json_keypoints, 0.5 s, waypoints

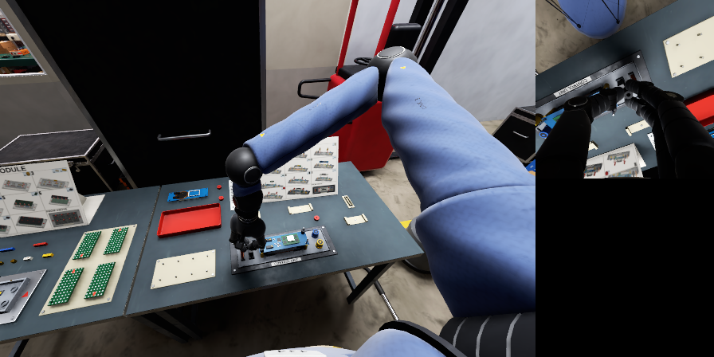R 492 -20 129, 4 7 -100, 48 87 8, 0, tips 0 -11 177, 15 10 179, -15 11 178. Base. Head -12 43. Camera 139 -21 778, 71 -14 -68, -20 -98 0
{"arm": {"points": [487.1, -28.4, 249.0, 487.3, -29.2, 128.5, 496.9, -11.8, 130.1], "thumb": [0.0, -11.5, 176.6], "index": [15.2, 9.7, 178.6], "middle": [-15.2, 10.6, 178.1]}, "base": [0.0, 0.0, 0.000], "head": [-0.201, 0.749]}

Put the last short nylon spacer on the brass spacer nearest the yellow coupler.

{"arm": {"points": [486.2, -217.0, 282.0, 486.2, -218.9, 161.6, 493.8, -200.5, 162.9], "thumb": [0.0, -7.1, 174.3], "index": [15.2, 5.3, 176.4], "middle": [-15.2, 7.9, 176.8]}, "head": [-0.204, 0.750]}
